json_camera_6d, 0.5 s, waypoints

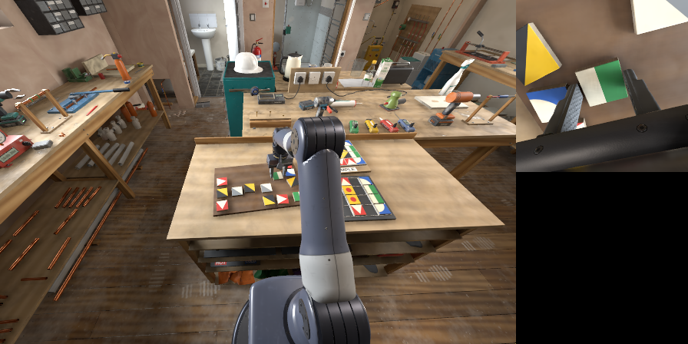R 98 11 878, -1 69 73, -98 13 -13, 52. Base. Camera 674, 0 -69 -72
{"arm": {"position": [0.098, 0.011, 0.878], "rotation": [0.182, 0.717, -0.673, -0.983, 0.129, -0.129], "gripper": 0.052}, "base": [0.000, 0.000, 0.000]}

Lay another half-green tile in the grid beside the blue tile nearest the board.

{"arm": {"position": [0.098, 0.011, 0.878], "rotation": [0.174, 0.718, -0.674, -0.985, 0.128, -0.117], "gripper": 0.041}, "base": [0.000, 0.000, 0.000]}
